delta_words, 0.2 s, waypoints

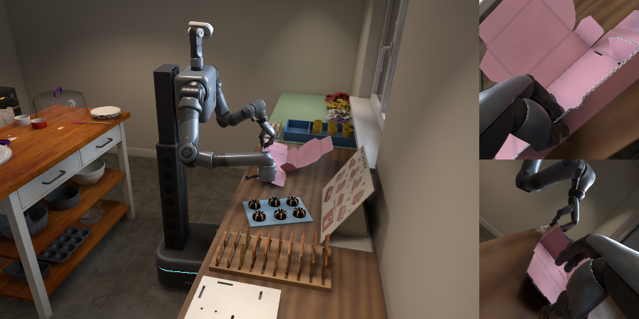R 154 843 1554, 15 85 50, 10 -51 85, 66, tips 17 6 124, 27 88 125, 6 88 124, -13 40 67. L 153 803 1841, -26 97 5, -94 -26 24, 0, tips 17 -38 123, 24 -51 124, 6 -51 124, -13 -49 120. Base. Camera 891, 1 44 90, 100 -2 0

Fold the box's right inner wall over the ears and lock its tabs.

R right 6 down 11 away 15 tipaway 0 open 1t500500500i500500500m500500500r500500500 L down 1 tipaway 0 open 1t506464481i498523487m500509495r500503499 B500500500
